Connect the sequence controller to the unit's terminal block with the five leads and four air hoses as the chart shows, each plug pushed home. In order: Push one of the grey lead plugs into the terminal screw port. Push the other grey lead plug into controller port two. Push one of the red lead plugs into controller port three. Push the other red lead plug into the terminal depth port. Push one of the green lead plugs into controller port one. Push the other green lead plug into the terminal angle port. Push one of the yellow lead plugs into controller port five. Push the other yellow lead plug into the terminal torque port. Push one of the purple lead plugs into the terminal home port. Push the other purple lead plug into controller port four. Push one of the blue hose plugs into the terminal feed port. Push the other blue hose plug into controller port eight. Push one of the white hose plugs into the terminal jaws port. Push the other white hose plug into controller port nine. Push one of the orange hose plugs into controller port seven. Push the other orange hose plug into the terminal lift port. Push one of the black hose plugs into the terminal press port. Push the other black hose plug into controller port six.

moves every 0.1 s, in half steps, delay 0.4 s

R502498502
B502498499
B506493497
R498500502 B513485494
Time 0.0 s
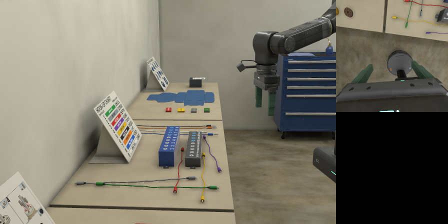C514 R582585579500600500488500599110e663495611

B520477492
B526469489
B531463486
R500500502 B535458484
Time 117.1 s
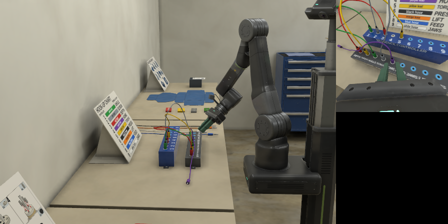C514 R537643716428564474468503595019e596521691

R492498367455520459500
R489498368458520458500
R486502369460522455500
R484506372461528453500
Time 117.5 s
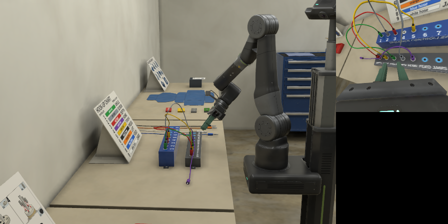C514 R538637696439569462488540591027e601517676

R479514376462536449500
R477524382463542444500
R473532396466548439500
R470538411468552436500
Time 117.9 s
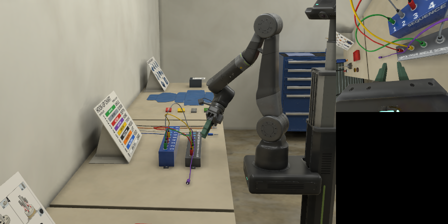C514 R536637672452572450514563577027e604516667

R465542429471556435500
R463546447475558433500
R461548465478558435500
R460550476482554440500
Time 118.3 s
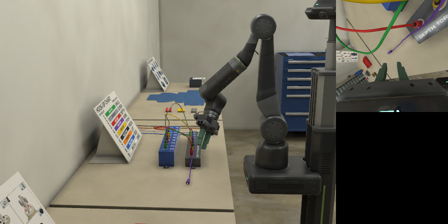C514 R531642644468574441564563545027e596517665

R467548485488544453500
R478542490491530466500
R489524495495516482500
hold
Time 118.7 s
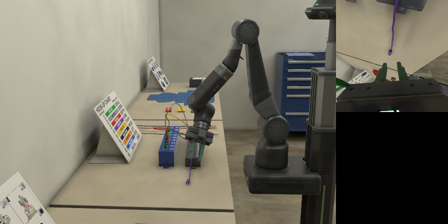C514 R524651632479576438596527501027e577522662

hold
hold
hold
hold
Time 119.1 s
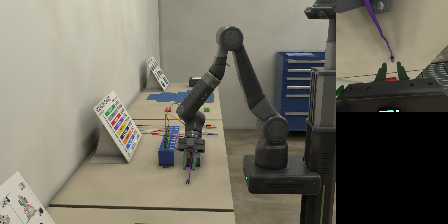C514 R518660629485577437597500477027e563528660

R500512481500496500500
R498524463500492500500
R496530459500492500500
R496528466500494500500
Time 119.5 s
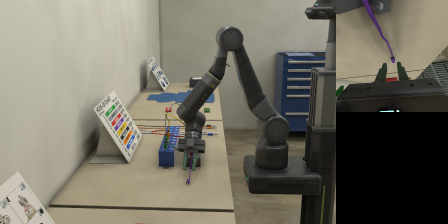C514 R518660630485576437597500477027e563528661

R500526478
R499522490500498500500
R499514497
hold
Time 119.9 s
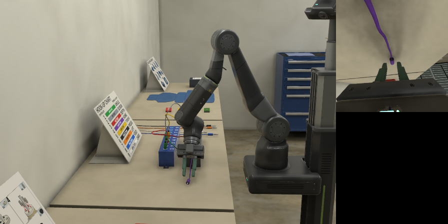C514 R517665623488577437598500481027e558531657

hold
R503500499500500500472
hold
hold
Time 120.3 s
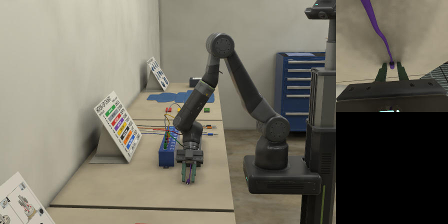C514 R517669620489577437599500483027e553534655

hold
hold
hold
hold
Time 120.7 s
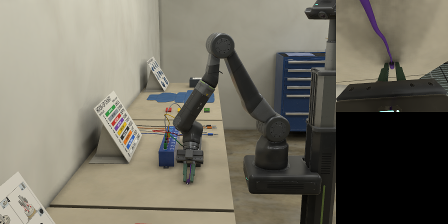C514 R517669620489577437599500483013e553534655

hold
R502476501
R504450501502502497500
R517426499505502482500
R529414500509502468500
R541402510517504456500
R554394524524508449500
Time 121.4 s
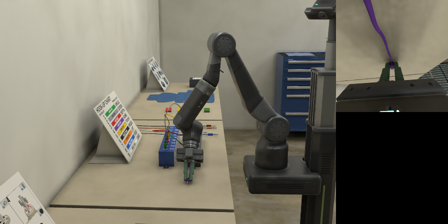C514 R517666621489577437598500483012e554533655

R562392543530512448500
R563396561535514451500
R558404576539518459500
R549410590542522465500
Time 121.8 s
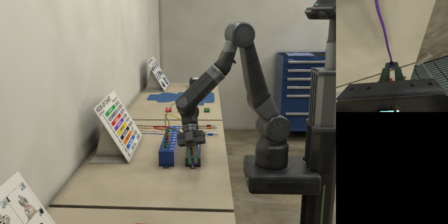C514 R524647622508583444595477479012e572524655

R541418601544526474500
R531424609542526480500
R518430615539528488500
R504434618540530493500
